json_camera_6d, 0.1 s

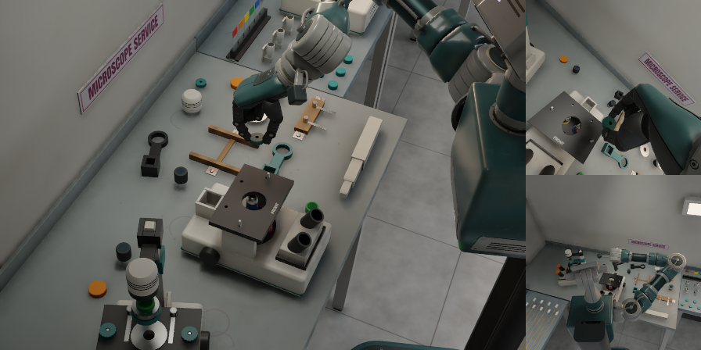R -11 -69 1332, 1 72 70, -97 -15 17, 9, tips 16 29 124, 16 62 125, 7 45 63, -10 43 56, -22 42 51. Base. Camera 1186, 5 -68 -73
{"arm": {"position": [-0.011, -0.069, 1.332], "rotation": [-0.228, 0.680, -0.697, -0.974, -0.151, 0.172], "gripper": 0.009, "thumb": [0.016, 0.029, 0.124], "index": [0.016, 0.062, 0.125], "middle": [0.007, 0.045, 0.063], "ring": [-0.010, 0.043, 0.056], "little": [-0.022, 0.042, 0.051]}, "base": [0.000, 0.000, 0.000]}

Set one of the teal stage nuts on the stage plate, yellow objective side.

{"arm": {"position": [-0.023, -0.022, 1.305], "rotation": [0.019, 0.717, -0.697, -1.000, 0.011, -0.015], "gripper": 0.000, "thumb": [0.018, 0.047, 0.118], "index": [0.018, 0.045, 0.119], "middle": [0.006, 0.045, 0.063], "ring": [-0.010, 0.043, 0.056], "little": [-0.022, 0.042, 0.050]}, "base": [0.000, 0.000, 0.000]}
